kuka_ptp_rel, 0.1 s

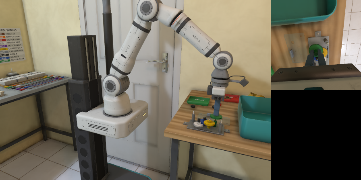R joints -1 23 107 0 50 0, 559 9 897, 0 0 -100, 1 -100 0, 12. Torso joints 405. Base. Camera 594 -821 1236, -44 85 -29, 89 45 -2

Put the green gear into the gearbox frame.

PTP_REL {A1 -0.04, A2 0.12, A3 0.17, A4 0.00, A5 -0.30, A6 0.04}
GRIP(0.0)
